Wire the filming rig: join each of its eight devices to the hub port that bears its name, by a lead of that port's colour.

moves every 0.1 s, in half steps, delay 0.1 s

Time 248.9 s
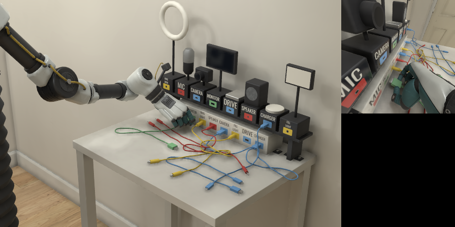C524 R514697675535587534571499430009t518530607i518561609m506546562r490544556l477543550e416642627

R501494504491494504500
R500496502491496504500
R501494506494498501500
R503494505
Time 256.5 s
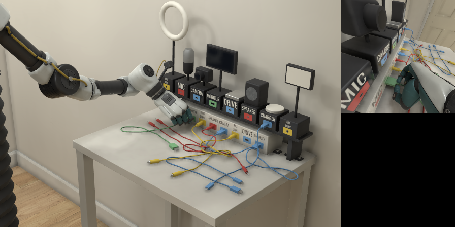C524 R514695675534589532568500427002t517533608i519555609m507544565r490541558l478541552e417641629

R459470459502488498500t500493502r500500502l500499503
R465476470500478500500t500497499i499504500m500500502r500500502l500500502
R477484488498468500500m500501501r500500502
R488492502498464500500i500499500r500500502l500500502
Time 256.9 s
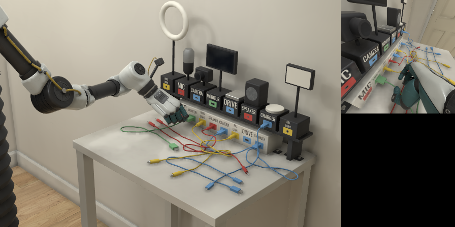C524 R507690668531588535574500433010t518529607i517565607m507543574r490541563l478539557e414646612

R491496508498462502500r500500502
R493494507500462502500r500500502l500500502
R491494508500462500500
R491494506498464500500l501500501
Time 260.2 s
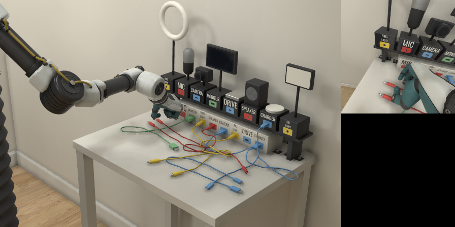C524 R494693680477591534582500557010t518529606i518565607m507544574r490541566l479539560e426636596

R495502507500486500500
R496504511500478500500
R496504511500474500500
R495506513500470500500
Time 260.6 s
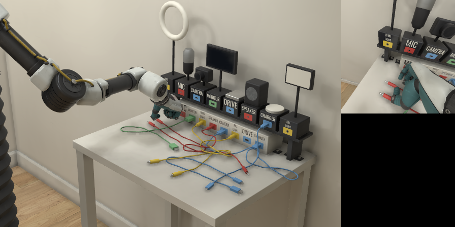C524 R494694681474591531577500564013t518528606i518566607m507544574r490541566l479539560e427636599

R493506514500470500500
R492504512500472498500
R494506509500476498500
R495512507500486500500
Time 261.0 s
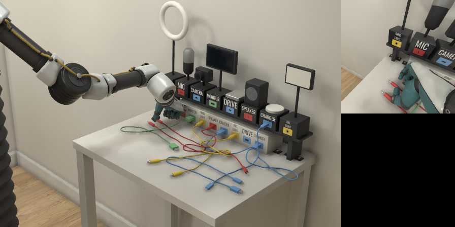C524 R493696683468591525561500579013t518528606i518566607m507544574r490541566l479539560e430634607

R496518503500492500500
R498518498
R498516498
R496510499
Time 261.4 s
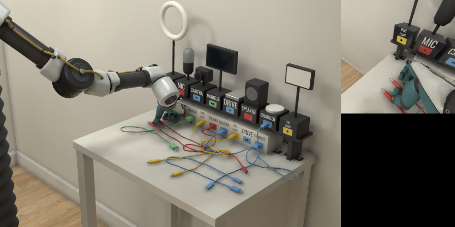C524 R493700684466591523555500584013t518527606i518566607m507544574r490541566l479539560e430632614

hold
Rt499500501
Ri500500501
Rt499501501
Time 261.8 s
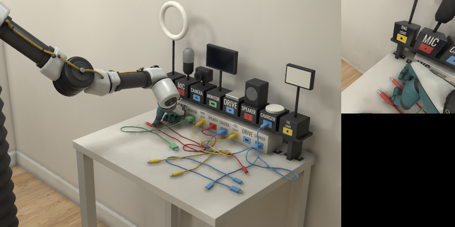C524 R493701684466591522555500584013t518528606i518566607m507544574r490541566l479539560e431632615

Rt499505501i500496501
Ri500495500
hold
Ri501495500
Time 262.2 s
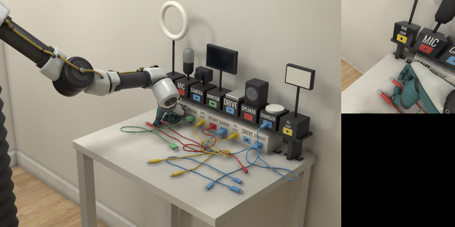C524 R493701684466591523555500584008t518530606i518564608m507544574r490541566l479539560e431632615

Ri501495500
Rt499497500
Ri500495500
Ri500495500
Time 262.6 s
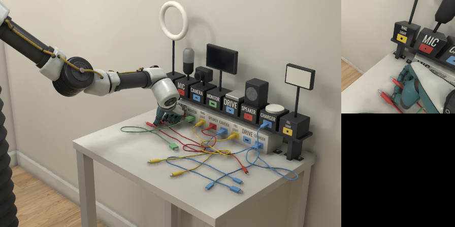C524 R493701684466591522555500584004t518532606i519558608m507544574r490541566l479539560e430632615

hold
Ri501496500
Rt500503500i500498499
Rt500508498i501494496m500500497r500500497l500500498
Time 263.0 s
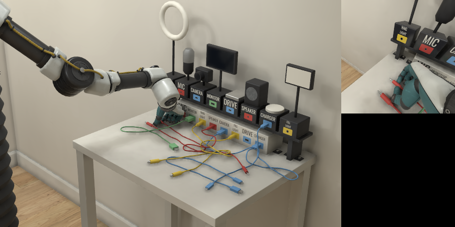C524 R493701685466591523555499584004t518529605i519554607m507544574r490541566l479539560e430632615

Rt501513495i502490493
Rm500500497r500500497l501500497
R496494499t501512495i503487493m500500497r500500497l501500497
R496484499500502500500m500500497r500500497
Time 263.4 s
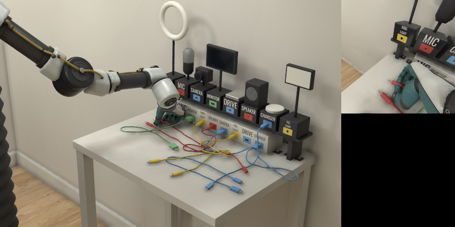C524 R493701684466591523555500584000t518534605i519553607m507544571r490541563l479539558e430632615

R496470501500506500500i503486491m500500497r500500497l500500498
R498460498500512500500t500507496i502490494m500500497r500500497l500500498
R495460495500520502500t500503498i501493496m500500497l500500498
R494466493500526502500m500500497r500501497l500501498
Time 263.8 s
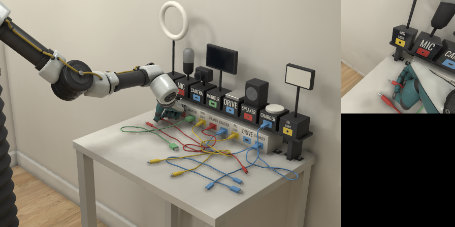C524 R493697684467591524559500581000t518534606i519553608m507544568r490540560l479539555e430633609

R494478491502528502500m500500497l500501498
R493486487502532500500m500500497
R493492485502534502500m500501498r499501499l500501499
R491492487502534502500l500501499
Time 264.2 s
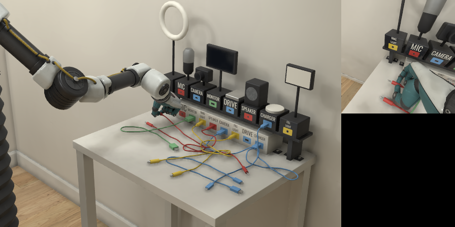C524 R492692683472591531574500567000t517534606i519553609m507544564r490541557l479540552e427635599

R493492487502534502500i502493495r499501499
R491494487502534502500
R493494487502532502500
R494494489502534502500
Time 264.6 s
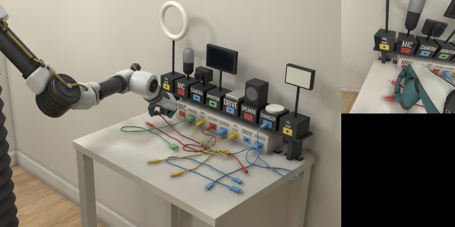C524 R491691680480590538588500547000t517534606i520553609m507545563r490542556l478541551e423638592

R496492489502534502500
R496494491502534500500
R498496490502534500500
R499496494502534500500
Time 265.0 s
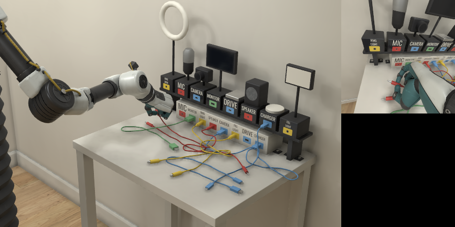C524 R491690678490589544597500524000t517534607i521553608m507545563r490542556l478541551e419640589

R499498496502534500500
R502498498502534500500t502504497r500501499
R504498497502532502500
R504498497502532502500
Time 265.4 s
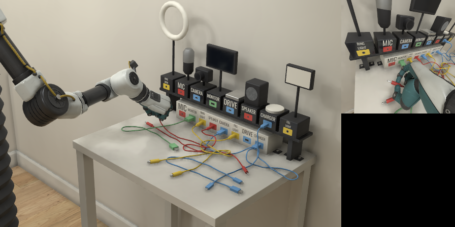C524 R492690676501589546600499499000t517534607i521553608m507545563r490542556l478541551e415644592

R504500497502534500500
R504500499502534498500
R504500499500532498500
R502498500500532500500
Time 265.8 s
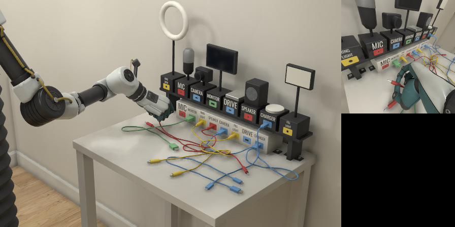C524 R494691676513588546597500474000t518534606i521553608m507545563r490543556l478541551e411648598

R504498497502534500500
R504498497502534500500
R504500497502534500500
R504498497502532498500
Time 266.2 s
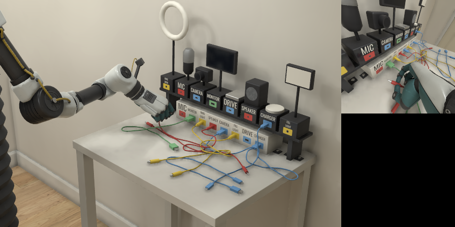C524 R495691675524587543587500451000t518534606i521553608m507545563r490543556l478541551e408650605

R507502503502532498500
R514508509500528500500
R521514520500520500500
R528518527
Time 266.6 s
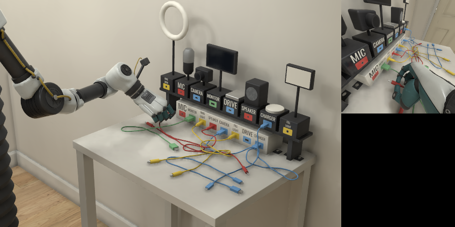C524 R498692675533587537574500433000t518534606i521553608m507545563r490543556l478541551e407650615

R526516529
R524508528t502505497i500492495
R516500519t502506496i500491494
Rt502504497i499493495
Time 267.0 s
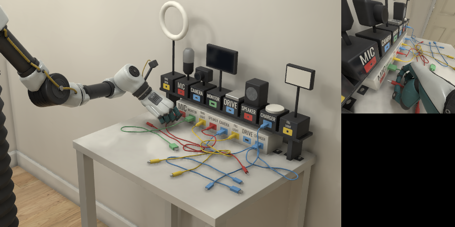C524 R504696681535587536571500430000t518534606i521553609m507545563r490543556l478541551e410646627

Ri499492495
Ri501493496
Ri501494496
hold
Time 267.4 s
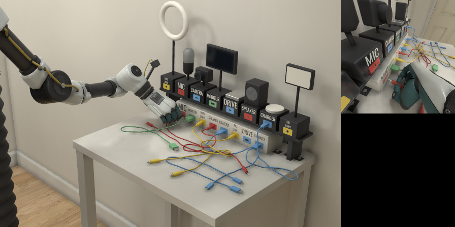C524 R505696682535587536572500430000t519534606i520553608m507545563r490543556l478541551e410645629

Ri500493495
R500494498
hold
hold
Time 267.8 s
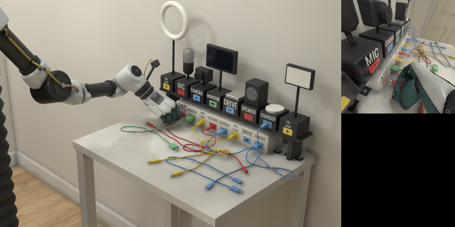C524 R505696682535587536572500430000t519534606i520553608m507545563r490543556l478541551e411645628

hold
R498496500496500501500
R500496500490500502500
R500496502486498503500
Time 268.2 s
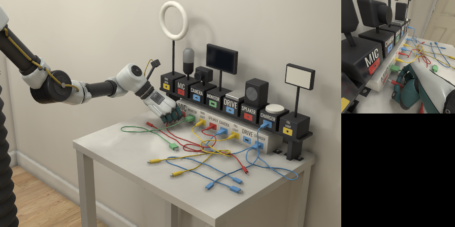C524 R505696682535587535572500430000t519534606i520553608m507545563r490543556l478541551e411645629

R500498500486498503500
R502498502489498504500
R502498500489498504500
R502496502490498502500
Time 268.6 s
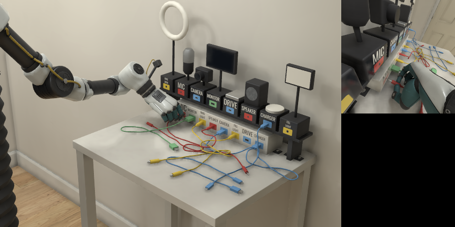C524 R506697682532591527572495431000t519534606i520553608m507545563r490543556l478541551e412643633

R500496502492500502500
R501494504
R503496504
R505492505
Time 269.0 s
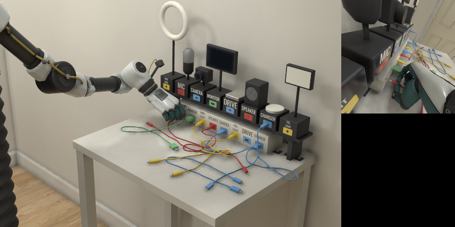C524 R506697683530593522573492432000t519534606i520553608m507545563r490543556l478541551e413641637

R503490505
Ri501492495
Rt501505497i501491494
Rt501507496i501489493
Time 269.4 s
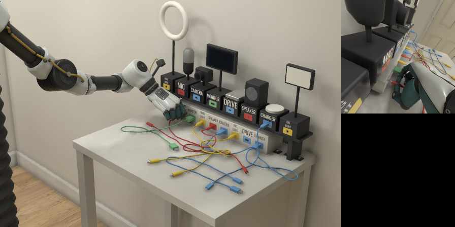C524 R507696683530593522573492432000t519534606i520553608m507545563r490543556l478541551e413640639

Rt501508495i500487491
Rt501510494i501486490
R500494502t502511494
R501494504502500498500t503516490i504482486r500500501
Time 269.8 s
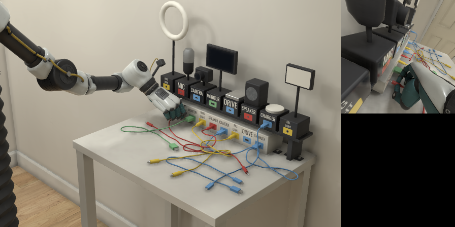C524 R507696684530593522573492432000t518535606i519553608m507545563r490543556l478541551e413640639

R499492506507500493500t504522485i506477480
R502490512508500490500
R510490520507500493500t504525484i507475479r500501500
R513488526505500495500
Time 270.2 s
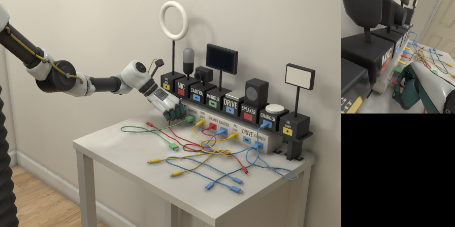C524 R508696684533591524572492431000t518535606i519553608m507545563r490543556l478541551e413640638

R508490521t504524483i507475478
hold
hold
hold
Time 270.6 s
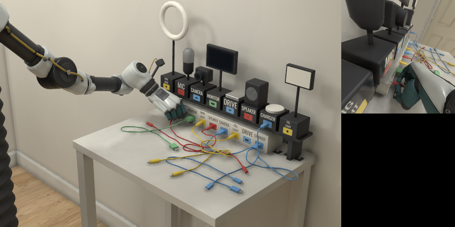C524 R509696685535590525572491431000t516536606i519554609m507545563r490543556l478541551e414639640

hold
R502492508502500500500t504514492i504484489
R498496500500500500500t500501499i500498499
R498496500t500498500i500502500
R498496500500502500500t500496501i500504500
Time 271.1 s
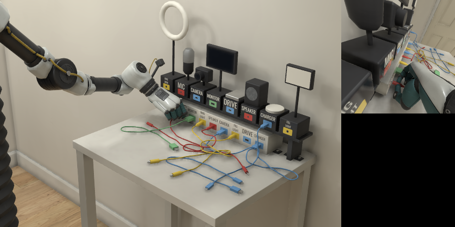C524 R509696685535590525572491431000t516535606i519554609m507545563r490543556l478541551e413639640

R495498497506504501500t500491500i499511499m500499502r500499502l500499501
R490498490511506502500t500489500i498513498m500499506r500498504l500499503
R484498483513508501500t501496500i498512498r500498506
R484500481513508501500i498510499m499500506r500500504l501499505
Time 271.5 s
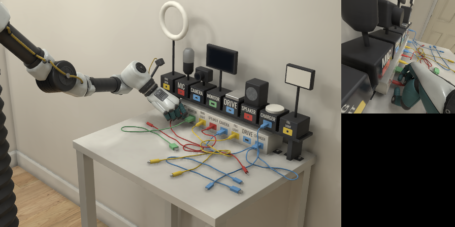C524 R508696685535589529570496428013t516526606i518563607m507544567r490542559l478540553e413641638

R489502484t501503500m499500506r500501503
Ri500499501r500500502l500500503
Ri500496501r500500502l500500502
Ri500495501l500500502
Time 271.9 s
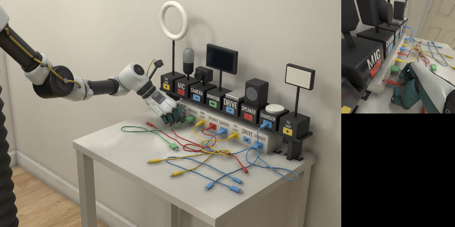C524 R506697682536588532567499426014t517528606i517570607m506544573r490542563l478540557e412643633

Rr500499501
Ri500498500r500499501
Rm500500501l501500501
R496494501r500499501
hold
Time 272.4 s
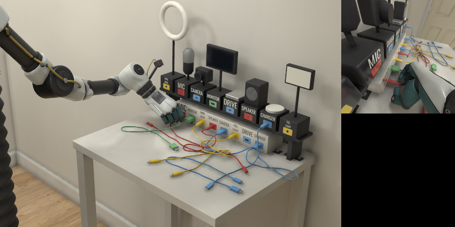C524 R506697683536588532567499426012t517528606i517566608m506544574r490541565l479539559e412643633

hold
R498496498
hold
Rt500505500i500495500
R500498498502498500500
Ri501495500
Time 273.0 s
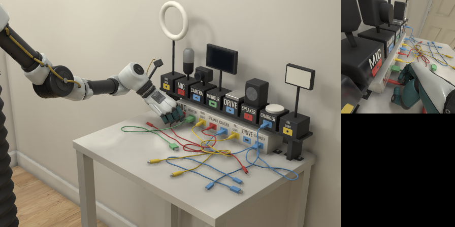C524 R506697683536588532568499426009t517530606i518564608m506544574r490540566l479539560e412643633

Ri501495500
R498496498t500501500i501495500
Rt500497500i500495500
Rt500496500i500495500
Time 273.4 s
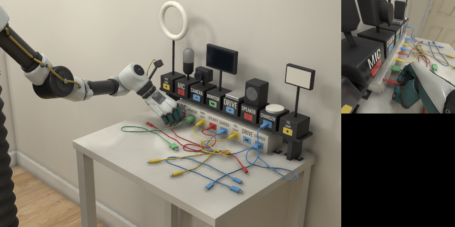C524 R506697683535588533568500427003t517533606i519558608m506544574r490540566l479539560e412643633

Ri500495500
R498494500i501495499
R499490506498502500500t501505499i501497498m500500499
R502488512t501511496i502492494m500500497r500500497l500500498
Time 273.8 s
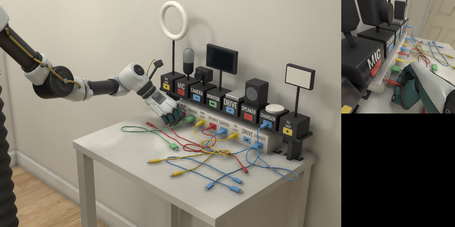C524 R506697683535588533568500427004t517530606i519553608m506544574r490540566l479539560e412643633

R505490515t502516493i503488491
R504494511500500500500t502515492i503486490m500500497r500500497l500500497
R502492510t503516492i503484489m500500497r500500497
Rm500500497r500500497l501501498
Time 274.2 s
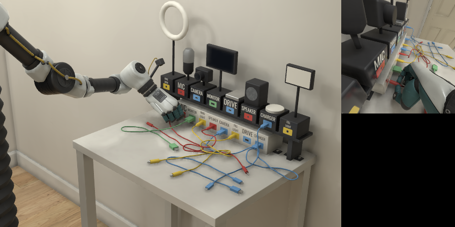C524 R507696684535588531567500426000t517535606i519554608m506544571r490540563l479540557e412641636

Rm500500497r500500497l501501498
Ri504483488m500500497r500500497l501501498
R501494506500500500500t502508496i502491495m500500499r500500499l500500499
R498494502t500499500i500499500m500500502r500500501l500499501
R498496500t500498500i500502500
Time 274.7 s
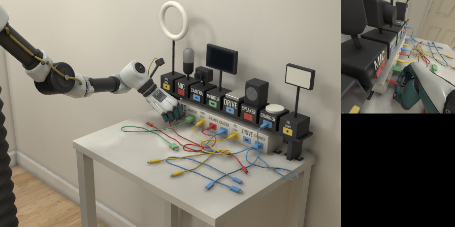C524 R507696684535588531567500426000t517535606i519554608m506544567r490540559l479540554e412641636

Rt500495501i498504499
R495498497t500490501i498512499m500500502r500500502l500500502
R492500491502500498500t500493501i498513499m500500502r500500503
R491500487t501498500i499508500m500499503r500501503
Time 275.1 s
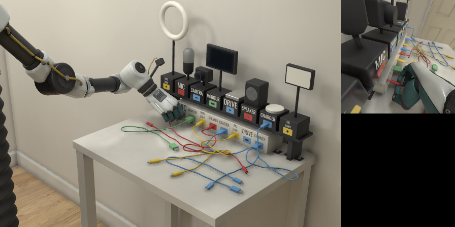C524 R507696685535588531567500426007t516530607i518559608m506544570r490540561l479540556e412642636

Ri500502500m500500503r500500502l500500502
Ri500498500r500500502
Rm500500502r500500502
Ri500499500m500500501l500500501
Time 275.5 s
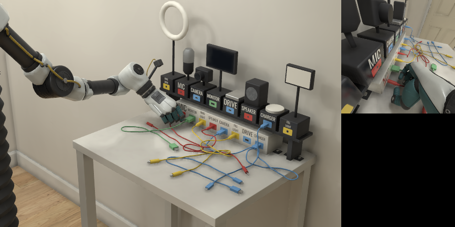C524 R506697683536588532567500426012t517528607i517566608m506544573r490540565l478540558e412643633

R496498501500502500500t500504500i501495500
R494500501500504500500
R494500501500506500500t500504500i500495500
Rt500503500i500495500
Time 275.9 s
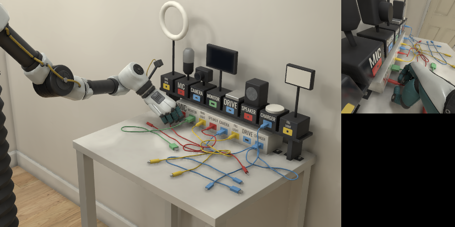C524 R506697683536588531566500425007t518531607i518562608m506543574r490540566l478540559e411643634

Ri500495500
Rt500498500i501495500
Rt500496500i501495500
Ri501495500
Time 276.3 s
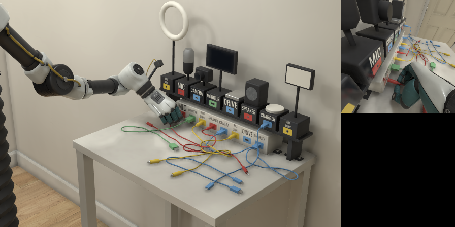C524 R505697683537588531565500424003t517532607i519556608m506543574r490540566l478540559e411643635

R500494498500498500500i500495500
R504492499500494500500t500503499i500498499
R505492503500494500500t501509497i501494496m500500498r500500498l501500499
R504492507t501515494i502490492m500500497r500500497l501500497
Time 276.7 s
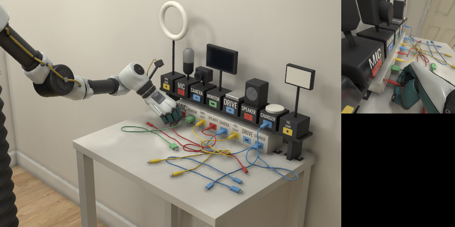C524 R506697683536588532567500425002t517531606i519553608m506543574r490540566l478540559e412643634

R502492512t502514493i503489491m500500497
R505490515500500500500t502515492i503486491m500500497r500500497
R507490515t503515492i503485490m500500497r500500497l500500498
Ri503485491m500500497l500500498
